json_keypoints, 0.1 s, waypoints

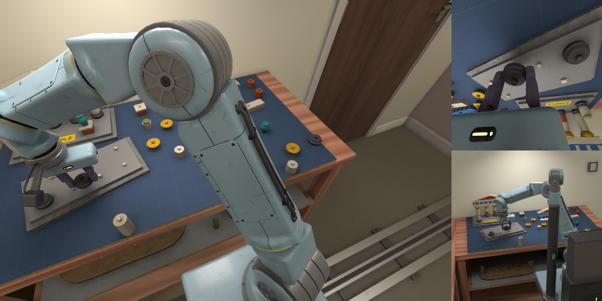R 405 373 78, 0 0 -100, 1 100 0, 37. Base. Camera 12 155 505, 61 -25 -75, -39 -92 0
{"arm": {"points": [405.2, 373.8, 197.8, 404.4, 344.5, 78.0, 404.8, 401.9, 77.7]}, "base": [0.0, 0.0, 0.000]}

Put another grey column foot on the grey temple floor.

{"arm": {"points": [419.0, 405.6, 192.1, 419.1, 383.2, 72.1, 419.1, 428.1, 72.1]}, "base": [0.0, 0.3, 0.000]}
